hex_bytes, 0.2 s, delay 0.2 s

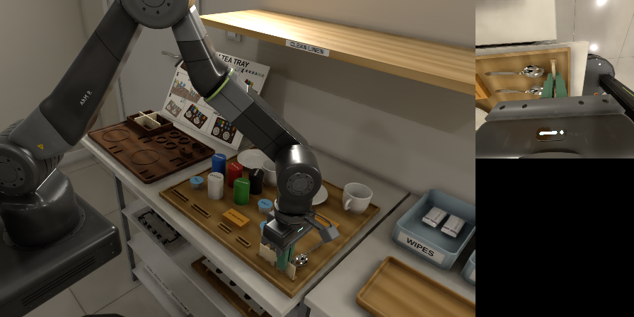R 119 558 505, 0 100 0, -70 0 -71, 4. Base. Camera 1459, 2 52 85, 100 -4 0

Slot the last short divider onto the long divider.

7557D370280080075AFFF800800800
